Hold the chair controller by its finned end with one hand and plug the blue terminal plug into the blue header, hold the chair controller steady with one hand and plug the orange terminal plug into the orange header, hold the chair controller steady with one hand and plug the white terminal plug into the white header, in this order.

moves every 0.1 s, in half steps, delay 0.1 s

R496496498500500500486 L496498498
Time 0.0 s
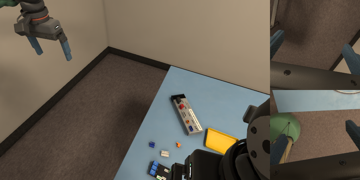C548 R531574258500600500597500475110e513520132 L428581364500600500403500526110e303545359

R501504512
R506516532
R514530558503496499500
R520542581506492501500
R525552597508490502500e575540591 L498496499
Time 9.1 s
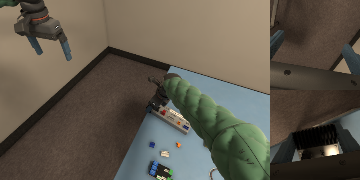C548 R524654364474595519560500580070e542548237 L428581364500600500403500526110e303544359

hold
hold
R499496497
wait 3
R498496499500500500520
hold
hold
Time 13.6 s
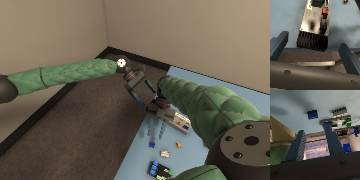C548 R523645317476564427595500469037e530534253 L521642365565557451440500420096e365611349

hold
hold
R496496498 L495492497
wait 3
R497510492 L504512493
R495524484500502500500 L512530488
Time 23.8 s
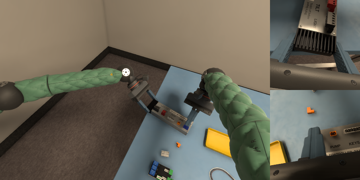C548 R559641329462576448419500559000e542554243 L526653362566557451440500420070e370617345

R496512496
R496518496
R497522496
R496526494
R493530492
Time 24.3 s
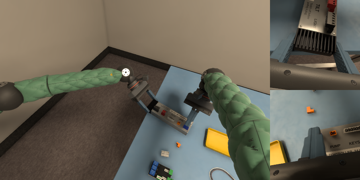C548 R559641330462576448419501559000e542554244 L526653362566557451440500420070e370617345

hold
R495522493
R496514496
R497504496
R497496496 L498494499
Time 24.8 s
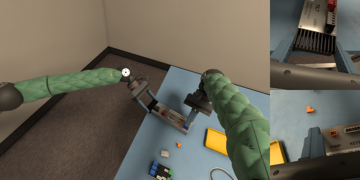C548 R559642329462576447419501559000e542555245 L526653362566557451440500420070e371617345

R496490498
R496488498
hold
hold
hold
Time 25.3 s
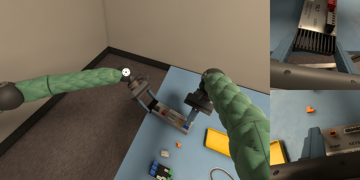C548 R559641330462576448419500559000e542554243 L526653362566557451440500420070e370617345

hold
hold
R496474494501504498500
R495456487504512497500
R495458479508532493500e508490466
R491476473509550491531e516502441 L497496496
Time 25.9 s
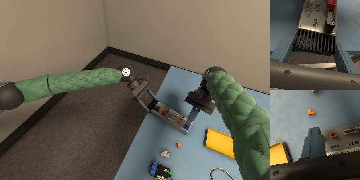C548 R559637329461577450422501562000e543553239 L526653362566557451440500420070e370617345

R493490470511566492500e524518416
R494500468512574495500
R494506468510578498500
R491506469510578503500
R489508468509580509500
